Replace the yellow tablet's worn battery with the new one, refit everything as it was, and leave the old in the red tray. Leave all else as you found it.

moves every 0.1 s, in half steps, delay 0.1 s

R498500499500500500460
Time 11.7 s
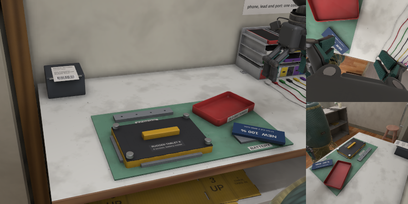C528 R601590460500600500595500533112e698531391

R490498492500510500460
R474498483500526500460
R455498471500536500460
R437496461500538500476e463460505
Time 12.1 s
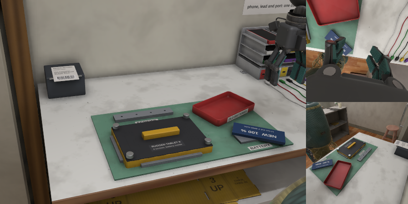C528 R595590457500600500599500516072e695527391

R425496453500538500500e454456506
R418498448500538500500e446452505
R414498447500538500500e440448504
R415496445500538500500e436446502
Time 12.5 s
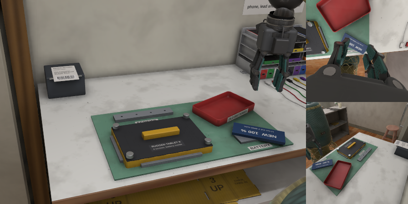C528 R578590446501600500599499487050e683516392

R415496445499538502500e433446499
R415496445499538502500e430448496
R414498447499538502500e426448495
R414498447499538502500e422448494
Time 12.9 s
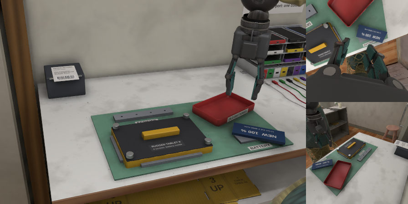C528 R559589434501600500591500458050e667503391

R420504449499538502500e423452492
R427512453499538502500e425460490
R445524468499538502500e438470490
R472536483500536500500e456480494
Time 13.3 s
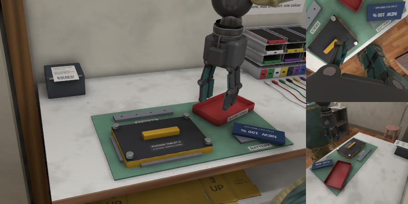C528 R543592424501600500575500433050e650494389

R492538493500528500500
R498528499499518502500
R498514499499510502500
hold
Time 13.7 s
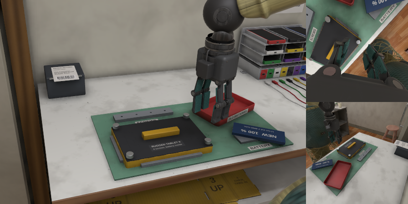C528 R542598424500600500563500422050e646492388

R500500500
hold
R500500500500500500478
R501510498500508500500
R501528498500522500500
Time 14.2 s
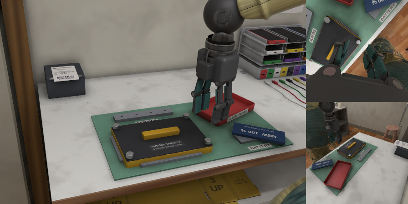C528 R542599423500600500561500421036e645492388

R503544497500532500500e477492499
R504558495500534500500e472494501
R504558495502534501500e468492502
R503550499502532501500e466492500
